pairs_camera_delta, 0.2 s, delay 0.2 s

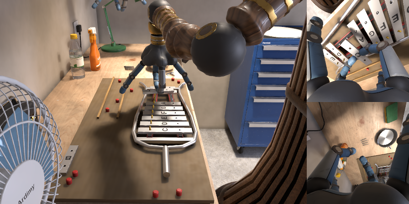R -173 -496 1433, 0 90 44, 53 38 -76, 23, tips 0 -21 179, 146 0 158, 0 21 179, -144 0 159. L 18 -44 1027, -1 90 44, 17 43 -89, 18, tips 0 18 164, 126 0 172, 0 -19 164, -134 0 167. Base. Camera 499, 0 -90 -44

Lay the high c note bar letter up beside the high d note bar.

R: position x=+0 y=+0 z=+0 thumb thumb_x=+0 thumb_y=+0 thumb_z=+0 index index_x=+0 index_y=+0 index_z=+0 middle middle_x=+0 middle_y=+0 middle_z=+0 ring ring_x=-2 ring_y=+0 ring_z=-2 | L: position x=+21 y=-7 z=+43 rotation rx=+0.5 ry=+9.0 rz=+4.3 grip=-15 thumb thumb_x=+0 thumb_y=-14 thumb_z=-11 index index_x=-3 index_y=+0 index_z=+1 middle middle_x=+0 middle_y=+22 middle_z=-18 ring ring_x=+8 ring_y=+0 ring_z=+6 | base forward=+0 left=+0 turn_left=+0.0
